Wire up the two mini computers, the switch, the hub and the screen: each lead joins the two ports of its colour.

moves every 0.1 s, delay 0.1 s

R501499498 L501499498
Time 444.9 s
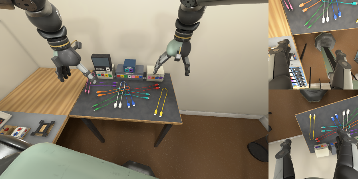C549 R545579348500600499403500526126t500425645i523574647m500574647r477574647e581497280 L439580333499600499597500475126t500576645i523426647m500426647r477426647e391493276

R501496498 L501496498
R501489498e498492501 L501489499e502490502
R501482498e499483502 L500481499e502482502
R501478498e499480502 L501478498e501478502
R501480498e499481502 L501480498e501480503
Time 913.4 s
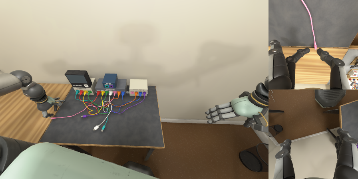C549 R605609298500600499403500525126t500425645i523574647m500574647r477574647e637517235 L361658335483598501494500400020t500519645i523404635m500483647r477397629e361558268

L489531495500494500500
L497518498
L500504499
hold
hold
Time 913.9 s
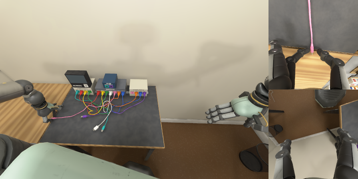C549 R605609298500600499403500525126t500425645i523574647m500574647r477574647e636517235 L356669332483599499502500400020t500519645i523404635m500483647r477397629e362559270

hold
hold
L502499500
L502499500
hold
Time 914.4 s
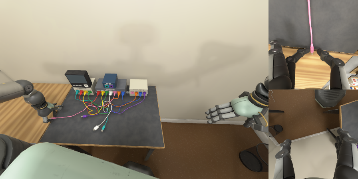C549 R605609298500600499403500525126t500425645i523574647m500574647r477574647e637517235 L357669332483599500502500400020t500519645i523404635m500483647r477397629e362559270

hold
L499499501500501500500
L497499502500502500500
L498501502
L499505500
L500507499500501501500
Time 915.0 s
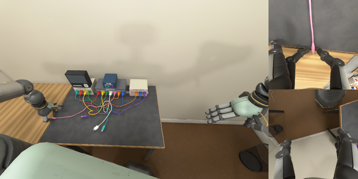C549 R605609298500600499403500525126t500425645i523574647m500574647r477574647e637517235 L356670333483599500500500400020t500519645i523404635m500483647r477397629e362559272

L500507499
L501504499501500500500
hold
hold
Lt500500501
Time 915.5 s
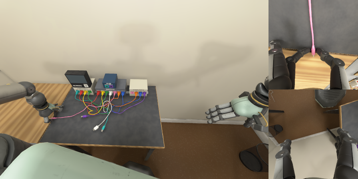C549 R605609298500600499403500525126t500425645i523574647m500574647r477574647e636517235 L355673334482598500500500400019t500519644i523404635m500483647r477397629e362559273

Li500493494m500502500
L501503499t500496501m500505500
L501505499t500496500
L502506500t500496500m500505500
Lt500496500m500505500
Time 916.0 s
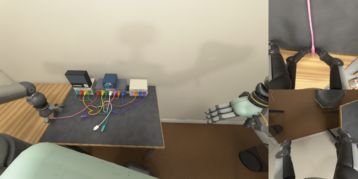C549 R604609299500600499403500525126t500425645i523574647m500574647r477574647e636517236 L355673334482598500500500400013t500517645i523400631m500486647r477397629e362559274

L503506501m500505500
Lt500496500m500505500
L502504500t500501500m500501500
L502501500t500495498i500499499m500509496r500502501
L502494500t500489495i500502502m500517491r500505504
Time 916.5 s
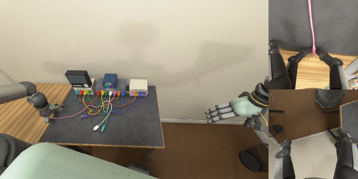C549 R605609299500600499403500525126t500425645i523574647m500574647r477574647e636517236 L356673334482598500500500400009t500516645i523399631m500490647r477397629e362559274

L502488500t500485494i500506505m500522488r500506505
L501489499t500487495i500507506m500517491r500506505
L500494498t500493498i500508506m500510496r500506505
Lt500495498i500506504m500508497r500506505
Li500503502r500507505
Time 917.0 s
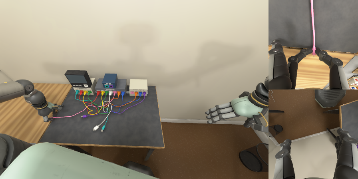C549 R605609298500600499403500525126t500425645i523574647m500574647r477574647e636517235 L356669334482598500500500400006t500515644i523409639m500491646r477405636e362559271

Lr500507504
Li500498499m500509496r500504502
L501499498r500504502
Lr500506503
L500499498
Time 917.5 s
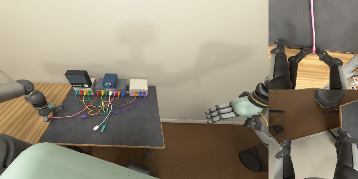C549 R605609298500600499403500525126t500425645i523574647m500574647r477574647e637517235 L356669333482598500500500400007t500515644i523412640m500491646r477414641e362558271

Lt500494498r500506503
Lr500505502
hold
L504492498
L510480497
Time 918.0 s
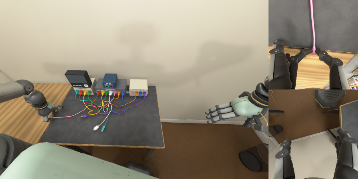C549 R605609298500600499403500525126t500425645i523574647m500574647r477574647e637517235 L356669333482598500500500400007t500515644i523411640m500491646r477422645e362558271

L523472496500506500500
L540467495500517500500t500493497m500511495
L551470494501526500500t500491497m500513494e498502487
L558476494501533500500t500489496m500516493e499503493
L560481495501537500500t500488495m500518491e500502500
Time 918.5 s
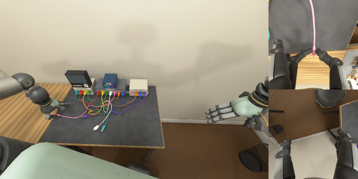C549 R605609298500600499403500525126t500425645i523574647m500574647r477574647e636517235 L375654331483598507470502405006t500515644i523411640m500491646r477422645e360558264

L560484495501540500500t500487494m500520489
L558488495502541500500t500485493m500523488
L559490495502542499500
L559492495501540499500
L561495497501540499500
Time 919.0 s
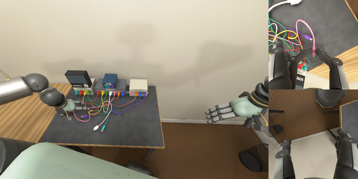C549 R605609298500600499403500525126t500425645i523574647m500574647r477574647e636517235 L408647329493598520412504452005t500514644i523411640m500491646r477422645e360558267

L562497497501537498500
L563498497501533498500
L562498498501524499500e524494554
L562498498500512499500t500491496i500501500m500515493r500501501e535489564
L563498498t500495498m500509496e546490567
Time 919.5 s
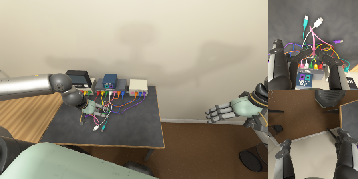C549 R605609298500600499403501525126t500425645i523574647m500574647r477574647e637517235 L442646328507598521401505509005t500514644i523411640m500491646r477422645e368556289

L562499497500500500500i500501501e557493567
L562501496t500493498i500504502m500511496e564497560
L562502496t500494498m500510496e569499552
L562504495i500502501e574493543
L561504495i500503501e577490534
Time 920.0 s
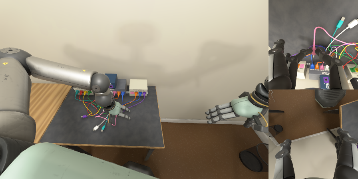C549 R604609298500600499403500525126t500425645i523574647m500574647r477574647e636517235 L477647327508598521401506510007t500515644i523416643m500491646r477423646e400552323

L561505495t500493497i500503501m500511495r500499499e574494524
L562506495t500494498m500510496e573500516
L561506495t500493497i500504502m500511495e572494508
L561506495t500494498m500510496e570496502
L561506496t500492497m500513494e564504497
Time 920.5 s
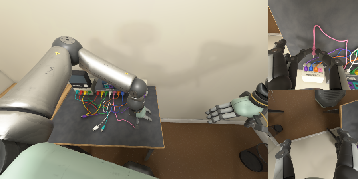C549 R604609298500600499403500525126t500425645i523574647m500574647r477574647e636517234 L511651324507598520401506510007t500515644i523420644m500491646r477422645e441548335

L560506497501500499500t500491496m500515493
L547504510t500489495m500517491
L525501531t500491496i500501500m500515493
L499500546t500489496m500517492
L474499550t500495498i500501500m500510496r500501501
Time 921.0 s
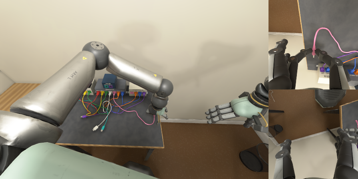C549 R604609298500600499403500525126t500425645i523574647m500574647r477574647e635517235 L535654332507598521401506509006t500514644i523423645m500491646r477422645e465551333

L459499546
L452501543
L450505537t500494498
L449507534i500499500
L452510534
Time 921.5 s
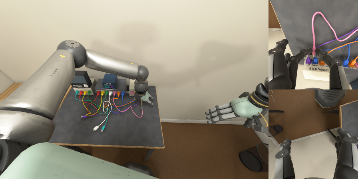C549 R604609298500600499403500525126t500425645i523574647m500574647r477574647e636517234 L512656356508598521401506509007t500515644i523423645m500491646r477423646e443551335

L461514535
L474515531e491506499
L486513525
L496507515
L499503506
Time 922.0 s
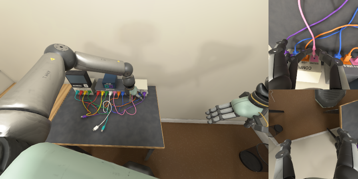C549 R604609298500600499403500525126t500425645i523574647m500574647r477574647e636517234 L498663372508598520401506509007t500515644i523422645m500491646r477423646e432554334

hold
hold
hold
hold
hold
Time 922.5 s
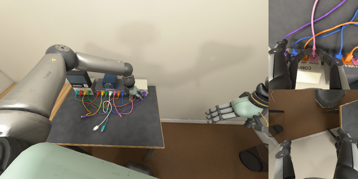C549 R604609298500600499403500525126t500425645i523574647m500574647r477574647e636517234 L498663373508598521401506509007t500515644i523422645m500491646r477423646e432555334

L498500499
hold
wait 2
L499499501
L499499504
L499499505
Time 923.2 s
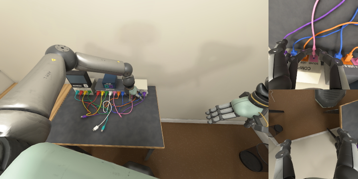C549 R604609298500600499403500525126t500425645i523574647m500574647r477574647e636517234 L497663374508598521401506509007t500515644i523422645m500491646r477423646e432555334

L499500504501501501500
L500500505
L500499506500500500500
hold
L499499501t500493497m500511495r500499499
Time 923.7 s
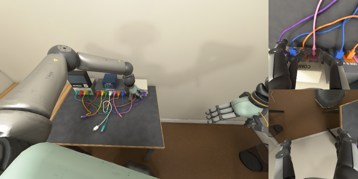C549 R604609298500600499403500525126t500425645i523574647m500574647r477574647e636517234 L498664377507598521401505510007t500515644i523422645m500491646r477423646e433555335

Lt500491497m500513494
Lt500490496m500516492
Lt500492497m500513494
L499499499t500497499m500504498
L499499498t500501500m500499500r500501501
hold
L498500499t500502500m500499500
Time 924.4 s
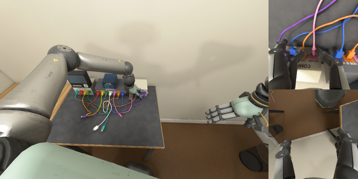C549 R604609298500600499403500525126t500425645i523574647m500574647r477574647e636517234 L497663377507598521401506510008t500515644i523422645m500490646r477422645e433555335

hold
L498500498t500503500m500498500
L499502498500500503500
L499504499500501505500t500501500
Lt500499500
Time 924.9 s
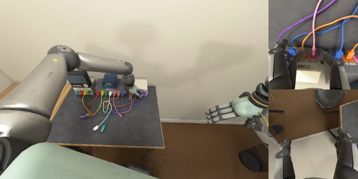C549 R604609298500600499403500525126t500425645i523574647m500574647r477574647e636517234 L497664377506598521401504510013t500518644i523422645m500488646r477423646e434555335

Lt500498500
hold
Lm500498500r500503501
Lt500500501i500475484m500500501r500477485
Lt500497501m500503501
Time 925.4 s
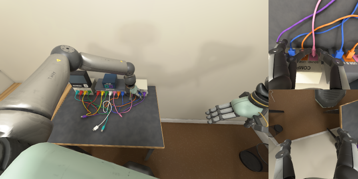C549 R604609298500600499403500525126t500425645i523574647m500574647r477574647e636517235 L497664377504598521401502511011t500517644i523422645m500488646r477420644e436555335

L498501499t500496501
L501499499t500495500m500500499
Lt500495500m500500499
Lt500494500
L503498499t500487494i500501501m500524489r500491493
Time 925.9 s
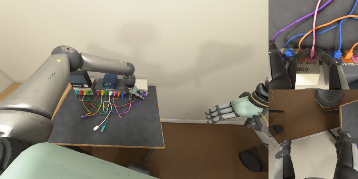C549 R604609298500600499403500525126t500425645i523574647m500574647r477574647e636517234 L496665377503598521401501510009t500513645i523398630m500486647r477409639e436556335

L504498504501503499500t500475485i500504503m500543472r500494495
L504497509501505498500t500466475i500507506m500553455r500497498
L504497513501505499500i500507505r500498498
L503498515i500506505m500551456r500499499
L502497515501501499500i500507505m500551457r500502501
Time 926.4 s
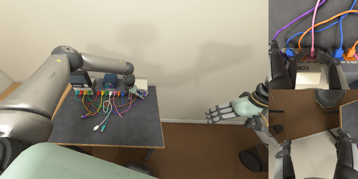C549 R604609298500600499403500525126t500425645i523574647m500574647r477574647e636517235 L497665379504598520401501515004t500509644i523404635m500488646r477408638e437556336

L502498515i500507504m500551456r500505503
Li500505503r500506504
Li500505503r500506504
L502498505i500507504
L502498497i500506503r500504502
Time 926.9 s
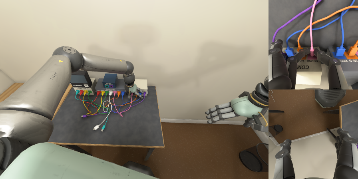C549 R605609299500600500403500525126t500425645i523574647m500574647r477574647e636517237 L497666381506598519401502517003t500509643i523412640m500488646r477410639e437557337

L502498496
Li500503501
Li500504501m500551457r500506503
hold
Lt500474484i500501501m500542471r500505503
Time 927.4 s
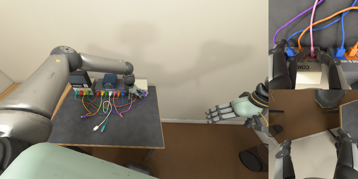C549 R604609298500600499403500525126t500425645i523574647m500574647r477574647e636517234 L497665379506598521401502516004t500509644i523420644m500488646r477411640e435556334

L501499499t500490496i500499500m500517493r500501501
Lt500500499i500498500m500500501r500499500
L500497499t500501500m500499500
L499493498500501501500
Re499498503 L499482493500506501500t500500499m500500499e496486499
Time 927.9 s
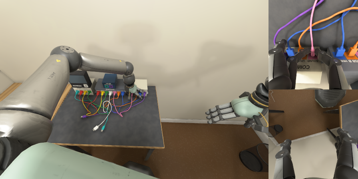C549 R604609298500600499403500525126t500425645i523574647m500574647r477574647e636517234 L497665379506598521401502516008t500512644i523419644m500487648r477411640e435556335

L497473488500512500500t500502499m500498499e488480498
L491477485500517500500t500507500i500493496m500495499r500496497e480481496
L487487483499521500500t500510501i500488493m500492500r500493495
L485491484499523500500i500487492m500494500r500490492
L485492484500524500500t500506501i500488492r500492493
